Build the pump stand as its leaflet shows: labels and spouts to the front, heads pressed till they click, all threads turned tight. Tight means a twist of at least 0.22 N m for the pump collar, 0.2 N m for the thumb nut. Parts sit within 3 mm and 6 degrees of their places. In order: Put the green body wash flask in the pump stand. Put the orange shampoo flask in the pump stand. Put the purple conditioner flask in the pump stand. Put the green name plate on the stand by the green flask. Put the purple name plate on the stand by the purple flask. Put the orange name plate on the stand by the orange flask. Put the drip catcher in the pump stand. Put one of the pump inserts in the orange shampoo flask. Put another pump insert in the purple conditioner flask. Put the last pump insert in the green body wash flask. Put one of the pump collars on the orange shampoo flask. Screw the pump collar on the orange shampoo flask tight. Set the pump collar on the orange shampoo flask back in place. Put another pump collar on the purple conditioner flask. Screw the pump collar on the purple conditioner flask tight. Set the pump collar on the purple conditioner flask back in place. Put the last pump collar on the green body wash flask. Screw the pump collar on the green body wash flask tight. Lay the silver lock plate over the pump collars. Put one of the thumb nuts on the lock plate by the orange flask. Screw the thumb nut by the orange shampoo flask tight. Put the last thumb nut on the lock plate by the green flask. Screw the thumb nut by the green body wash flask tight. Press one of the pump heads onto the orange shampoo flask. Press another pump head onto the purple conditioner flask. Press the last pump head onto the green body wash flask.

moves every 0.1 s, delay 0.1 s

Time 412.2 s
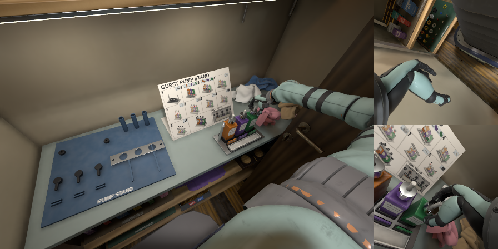C548 R587625389501600499456501590043t513512604i520567605m505567605e613562301 L427717190505585447541450424039t513496604i512425605m506464562e464614159 E469546

R498499500500452501500
R497499500501456501500
R497499500501470500500
R498498500500487499500
R499498499499497499500
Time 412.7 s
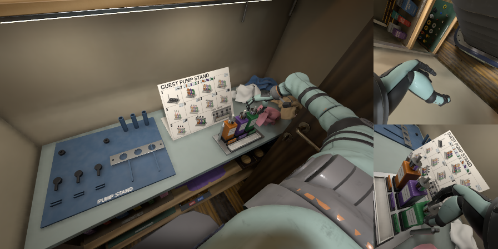C548 R586625389500600500411499546043t513512604i520567605m505567605e605573308 L427717190505585447541450424039t513496604i512425605m506464562e464614158 E469546

hold
Rt500501500
Rt500505500i500495500m500496500
R499499500500501500500
R499499500t500505500i500495500m500496500
